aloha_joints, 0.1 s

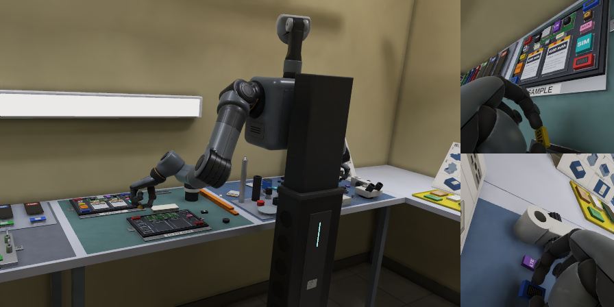R joints 4 31 22 67 -10 -84 92, 349 -703 36, 0 0 -100, -46 -89 0, 5, tips 16 30 108, 25 58 109, 6 45 64, -14 43 56. L joints -36 37 -9 121 -15 -69 67, 327 449 46, -12 18 -98, -73 -68 -4, 8, tips 17 -29 108, 25 -61 109, 6 -45 63, -13 -42 57. Torso joints 701. Base. Camera -1025 972 588, 81 -55 -21, -55 -83 8
[-0.621, 0.649, -0.160, 2.108, -0.255, -1.206, 1.163, 0.08, 0.017, -0.029, 0.108, 0.025, -0.061, 0.109, 0.006, -0.045, 0.063, -0.013, -0.042, 0.057, 0.069, 0.543, 0.391, 1.161, -0.179, -1.473, 1.607, 0.05, 0.016, 0.030, 0.108, 0.025, 0.058, 0.109, 0.006, 0.045, 0.064, -0.014, 0.043, 0.056, 0.701, 0.000, 0.000, 0.000]

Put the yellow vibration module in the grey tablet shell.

[-0.701, 0.718, -0.135, 2.129, -0.214, -1.041, 1.087, 0.00, 0.018, -0.035, 0.105, 0.024, -0.053, 0.105, 0.006, -0.045, 0.063, -0.013, -0.041, 0.058, 0.069, 0.543, 0.391, 1.161, -0.178, -1.473, 1.607, 0.00, 0.017, 0.037, 0.105, 0.025, 0.051, 0.105, 0.006, 0.045, 0.064, -0.014, 0.043, 0.056, 0.701, 0.000, 0.000, 0.000]
